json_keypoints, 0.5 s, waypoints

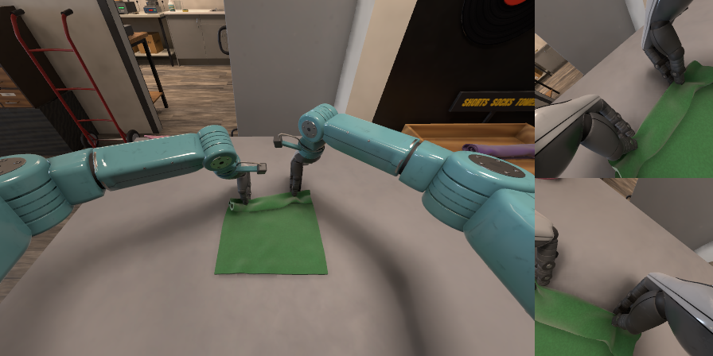R 610 -79 840, -46 12 -88, 89 -3 -46, 0, tips 15 36 125, 21 50 125, 3 50 126. L 582 62 840, -21 -10 -97, -98 4 21, 0, tips 17 -33 124, 22 -48 125, 6 -48 125. Base. Head 0 43. Camera 186 0 1284, 73 0 -68, 0 -100 0
{"right": {"points": [665.2, -92.6, 946.0, 601.4, -78.5, 844.9, 619.1, -79.1, 835.6], "thumb": [15.2, 36.3, 124.9], "index": [20.6, 49.7, 125.4], "middle": [2.8, 50.0, 125.5]}, "left": {"points": [607.9, 73.3, 956.5, 572.6, 61.9, 841.9, 592.1, 61.2, 837.7], "thumb": [16.6, -32.9, 124.3], "index": [21.9, -47.9, 124.9], "middle": [5.7, -47.7, 124.8]}, "base": [0.0, 0.0, 0.000], "head": [0.000, 0.749]}

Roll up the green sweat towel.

{"right": {"points": [644.3, -92.8, 973.2, 605.2, -79.3, 860.1, 624.5, -80.2, 855.1], "thumb": [19.5, 71.3, 108.1], "index": [18.8, 27.0, 113.8], "middle": [5.1, 38.4, 119.1]}, "left": {"points": [622.9, 73.7, 972.7, 584.1, 63.8, 859.2, 603.5, 63.1, 854.4], "thumb": [19.6, -66.8, 109.3], "index": [17.7, -25.9, 112.8], "middle": [5.5, -36.6, 118.7]}, "base": [0.0, -0.2, 0.000]}
